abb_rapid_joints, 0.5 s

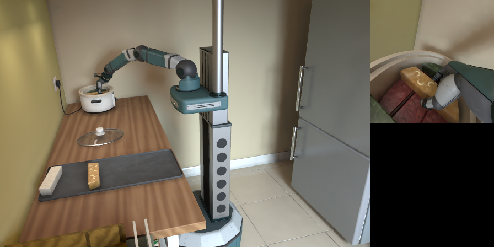R joints 52 73 45 21 31, 583 -615 105, 33 8 -94, 24 -97 0, 31, tips 15 15 124, 15 78 125, 6 43 74. Torso joints 726. Base. Camera 437 1579 711, -20 -90 -38, -97 24 -4
MoveAbsJ [51.8,72.7,44.5,21.3,31.3], vmax, fine, tool0;
g_MoveTo 30.6;
Set_thumb [14.6,15.0,124.0];
Set_index [14.8,78.0,125.1];
Set_middle [6.3,43.3,74.2];
Set_torso [725.8];
Set_base [0.0,0.0,0.0];

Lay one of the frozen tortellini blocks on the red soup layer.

MoveAbsJ [51.5,67.2,59.7,-0.9,31.2], vmax, fine, tool0;
g_MoveTo 36.5;
Set_thumb [14.6,11.0,124.0];
Set_index [14.8,82.0,125.1];
Set_middle [6.3,43.3,74.4];
